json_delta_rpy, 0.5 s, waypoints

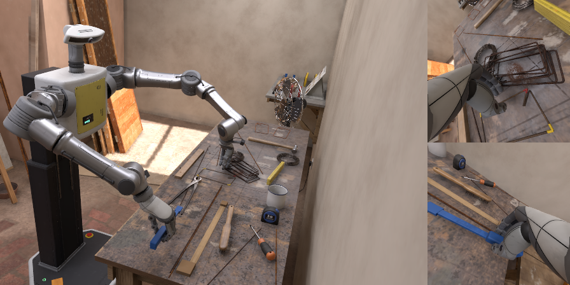R 682 -418 96, -5 7 -100, 100 -1 -6, 19, tips 16 34 133, 24 68 137, 6 70 138, -12 71 131. L 724 236 46, -8 -24 -97, 4 -97 24, 26, tips 15 -31 134, 25 -74 136, 7 -72 135, -11 -71 131. Base. Camera 1069 -1297 865, -24 88 -41, 95 30 9

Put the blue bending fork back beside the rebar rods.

{"right": {"position": {"x": -3.3, "y": 15.4, "z": -32.7}, "rotation": {"roll": 2.0, "pitch": 0.0, "yaw": -2.0}, "grip": 0.03, "thumb": {"thumb_x": 6.0, "thumb_y": 22.1, "thumb_z": -8.0}, "index": {"index_x": -0.9, "index_y": -14.1, "index_z": -4.7}, "middle": {"middle_x": -0.5, "middle_y": -8.9, "middle_z": -3.0}, "ring": {"ring_x": 0.1, "ring_y": -2.5, "ring_z": -0.7}}, "left": {"position": {"x": -75.6, "y": 38.8, "z": 62.4}, "rotation": {"roll": -8.0, "pitch": -1.4, "yaw": 0.7}, "grip": 0.23, "thumb": {"thumb_x": -0.1, "thumb_y": -0.1, "thumb_z": 0.0}, "index": {"index_x": 0.0, "index_y": 3.4, "index_z": -0.9}, "middle": {"middle_x": -0.4, "middle_y": 1.2, "middle_z": -0.1}, "ring": {"ring_x": 0.0, "ring_y": -0.1, "ring_z": -0.2}}, "base": {"forward": -0.1, "left": 0.1, "turn_left": 0.0}}
